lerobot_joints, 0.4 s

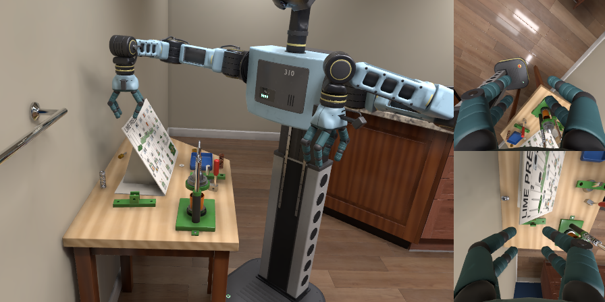R joints 99 78 -90 103 -86 98 66, 439 -389 1085, 0 1 -100, -77 64 1, 39, tips 18 -28 131, 19 28 131, -19 28 131, -19 -28 131. L joints 83 85 -62 140 -73 104 46, 303 277 1115, -1 0 -100, 98 -18 -1, 54, tips 18 35 131, 19 -35 131, -19 -36 131, -19 35 131. Torso joints 760. Base. Camera 1074 639 1455, -69 -61 -39, -68 73 6
{"right_j1.pos": 98.9, "right_j2.pos": 77.6, "right_j3.pos": -89.9, "right_j4.pos": 103.5, "right_j5.pos": -85.7, "right_j6.pos": 98.0, "right_j7.pos": 65.8, "right_grip.pos": 35, "right_thumb_x.pos": 18.3, "right_thumb_y.pos": -27.5, "right_thumb_z.pos": 131.3, "right_index_x.pos": 18.6, "right_index_y.pos": 27.9, "right_index_z.pos": 130.9, "right_middle_x.pos": -18.6, "right_middle_y.pos": 28.1, "right_middle_z.pos": 131.1, "right_ring_x.pos": -18.6, "right_ring_y.pos": -28.0, "right_ring_z.pos": 131.1, "left_j1.pos": 83.0, "left_j2.pos": 85.4, "left_j3.pos": -61.8, "left_j4.pos": 140.2, "left_j5.pos": -73.5, "left_j6.pos": 104.2, "left_j7.pos": 46.3, "left_grip.pos": 48, "left_thumb_x.pos": 18.4, "left_thumb_y.pos": 35.2, "left_thumb_z.pos": 131.1, "left_index_x.pos": 18.6, "left_index_y.pos": -35.0, "left_index_z.pos": 131.0, "left_middle_x.pos": -18.6, "left_middle_y.pos": -35.6, "left_middle_z.pos": 130.9, "left_ring_x.pos": -18.6, "left_ring_y.pos": 35.0, "left_ring_z.pos": 131.0, "t1.pos": 759.9, "forward.pos": 0.0, "left.pos": 0.0, "turn_left.pos": 0.0}

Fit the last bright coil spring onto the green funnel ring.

{"right_j1.pos": 99.2, "right_j2.pos": 79.5, "right_j3.pos": -96.5, "right_j4.pos": 88.3, "right_j5.pos": -88.5, "right_j6.pos": 92.4, "right_j7.pos": 77.1, "right_grip.pos": 35, "right_thumb_x.pos": 18.3, "right_thumb_y.pos": -27.6, "right_thumb_z.pos": 131.3, "right_index_x.pos": 18.6, "right_index_y.pos": 28.1, "right_index_z.pos": 130.9, "right_middle_x.pos": -18.6, "right_middle_y.pos": 28.3, "right_middle_z.pos": 131.1, "right_ring_x.pos": -18.6, "right_ring_y.pos": -28.2, "right_ring_z.pos": 131.1, "left_j1.pos": 83.0, "left_j2.pos": 85.4, "left_j3.pos": -61.8, "left_j4.pos": 140.2, "left_j5.pos": -73.5, "left_j6.pos": 104.2, "left_j7.pos": 46.3, "left_grip.pos": 48, "left_thumb_x.pos": 18.4, "left_thumb_y.pos": 35.1, "left_thumb_z.pos": 131.1, "left_index_x.pos": 18.6, "left_index_y.pos": -35.0, "left_index_z.pos": 131.1, "left_middle_x.pos": -18.6, "left_middle_y.pos": -35.0, "left_middle_z.pos": 131.1, "left_ring_x.pos": -18.6, "left_ring_y.pos": 34.9, "left_ring_z.pos": 130.8, "t1.pos": 760.0, "forward.pos": 0.0, "left.pos": 0.0, "turn_left.pos": 0.0}
